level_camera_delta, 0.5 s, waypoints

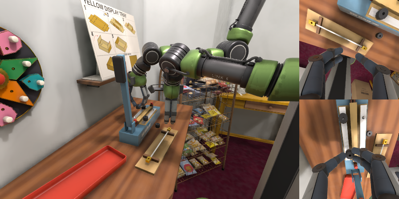R -49 260 636, 5 100 -2, 94 -5 -33, 14, tips 0 -16 145, 12 14 146, -12 15 146. L 82 265 513, 0 100 0, 9 0 100, 30, tips 0 24 145, 12 -23 146, -12 -23 146. Base. Camera 382, 1 35 94, 100 -2 0

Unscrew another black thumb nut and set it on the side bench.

R594503634501531499487t500509497i500495498m500494498 L501500501500500500499t500500500i500500500m500500500 B500500500
